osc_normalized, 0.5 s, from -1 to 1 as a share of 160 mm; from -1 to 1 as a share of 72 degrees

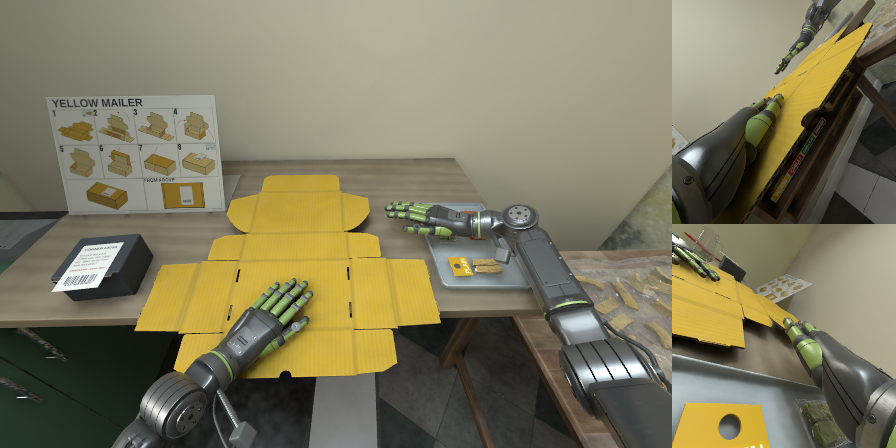R 597 -226 859, 21 49 -84, 37 76 54, 29, tips 56 104 75, 27 143 97, 5 153 102, -17 145 97, -39 120 89. L 406 87 804, 52 -27 -81, -59 57 -56, 29, tips 54 -105 74, 27 -144 97, 5 -153 102, -17 -145 98, -39 -122 87. Base. Head -3 41. Camera 105 -6 1354, 75 -4 -66, -5 -100 0

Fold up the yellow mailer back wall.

[0.076, 0.095, 0.023, 0.008, -0.007, 0.021, 0.39, 0.000, 0.000, 0.000, 0.000, 0.000, 0.000, 0.000, 0.000, 0.000, 0.000, 0.000, 0.000, 0.000, 0.000, 0.000, 0.097, -0.005, 0.000, -0.010, -0.237, 0.001, 0.39, 0.013, 0.007, 0.005, 0.000, 0.000, 0.000, 0.000, 0.000, 0.000, 0.000, 0.000, 0.000, 0.000, 0.000, 0.000, 0.000, 0.000, 0.000, 0.000, 0.000]
